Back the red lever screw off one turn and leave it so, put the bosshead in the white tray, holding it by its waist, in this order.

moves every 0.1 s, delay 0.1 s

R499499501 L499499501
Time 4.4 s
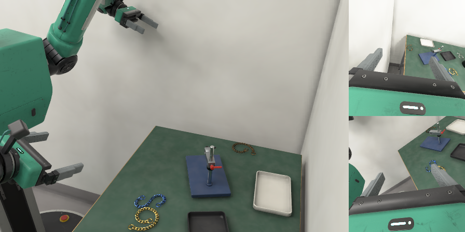C530 R440603390545540580576529442110e352649340 L480579555584539463463492408110e451513497

B503498500
B512493500
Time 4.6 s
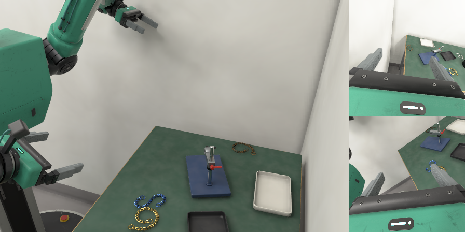C530 R440603390545540580576529442110e352649340 L480579555584539463463492408110e451513497

B525486500
L501499495 B536480499
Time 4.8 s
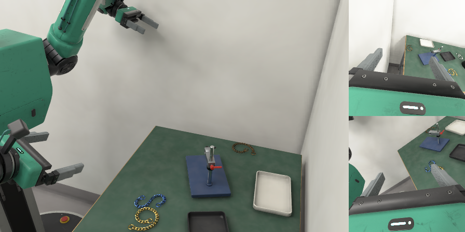C530 R441603388545541579576528442110e353649338 L481579553584538462463492408110e452513495

R501502494 B544475499
B550471499
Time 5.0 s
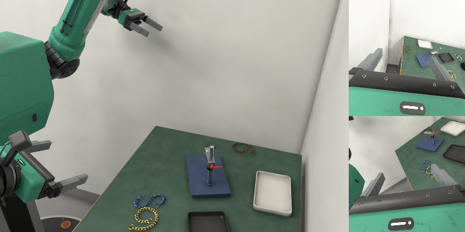C530 R446603378545541579576529442110e357649330 L486579543584539462462492408110e456513486

B553469499
B552470499
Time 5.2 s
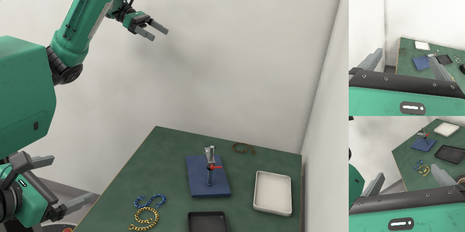C530 R451604365545540579576529442110e362649319 L492579530584539462462492408110e461513475

B549472499
B543476500
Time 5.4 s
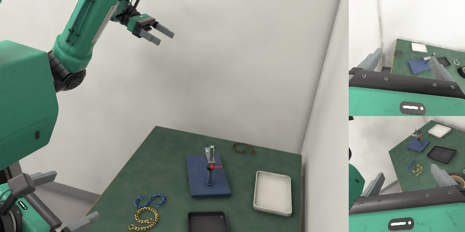C530 R456604353546540579576529442110e367649307 L497579518584539462462492408110e467513463

B534481500
B522487499
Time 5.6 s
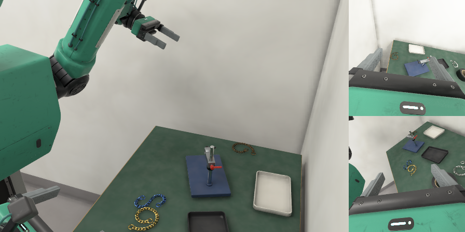C530 R462604342545540579576529442110e373649293 L502579507584539462462492408110e473513450

B511493499
hold
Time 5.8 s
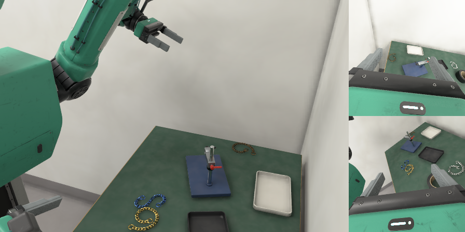C530 R463604339546540579576529442110e374649291 L504579504584539462462492408110e474513448

hold
hold
